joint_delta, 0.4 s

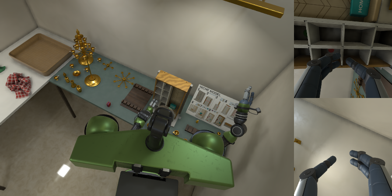R joints 51 10 135 93 -36 88, 498 -526 1446, 91 -38 16, -5 -51 -86, 33, tips 0 -25 145, 12 24 147, -12 24 147. L joints -23 0 96 -4 -52 3, 633 -2 981, 93 -35 -10, -8 7 -99, 13, tips 0 16 146, 12 -14 146, -12 -14 147. Torso joints 709. Base. Camera -217 35 2276, 56 2 -83, 14 -99 6

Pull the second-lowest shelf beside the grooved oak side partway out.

R501500501500500501501t500500501i500500500m500501500 L507542457523499499501t500500499i500500500m500500500 B500500500
